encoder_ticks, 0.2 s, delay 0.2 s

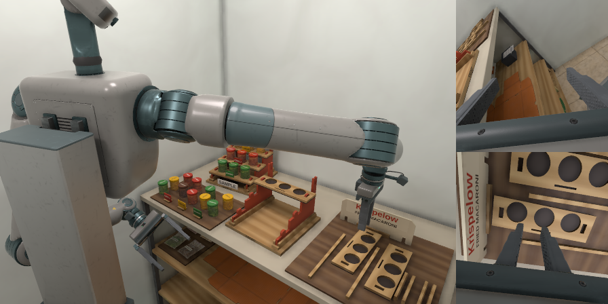R joints 59 82 -84 80 -89 64 106, 452 -707 983, 0 1 -100, -94 33 0, 33. L joints -24 2 -16 111 -121 84 -123, 209 -80 869, -15 -88 -44, -78 38 -50, 128. Torso joints 918. Base. Camera -537 -611 1629, 85 35 -38, 37 -93 -2
2715,2983,1090,2955,1034,2779,3257,33,1776,2070,1864,3314,674,2998,644,128,918,0,0,2048

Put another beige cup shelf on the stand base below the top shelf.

2689,2962,1082,2905,1046,2744,3257,33,1776,2070,1865,3314,675,2998,644,128,918,0,0,2048
